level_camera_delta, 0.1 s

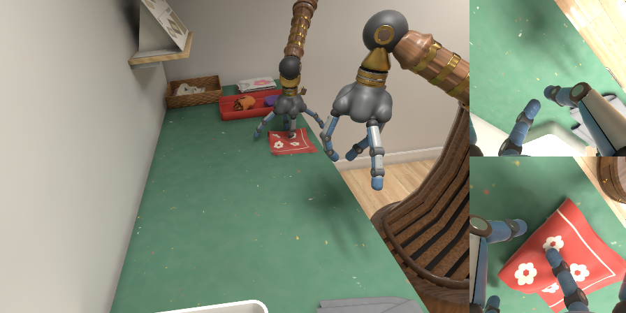R 164 624 1156, -1 100 7, 10 7 -99, 44, tips 0 -55 179, 139 0 161, 0 9 178, -138 0 161. L 232 425 649, -18 98 -1, 98 18 10, 16, tips 0 6 176, 139 0 161, 0 -30 179, -140 0 160. Base. Camera 644, -5 52 85, 99 10 0

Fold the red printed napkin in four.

R500501500500500500490t500511502i501500499m500502501r499500499 L500500500500500500499t500500500i501500499m500500500r501500500 B500500500
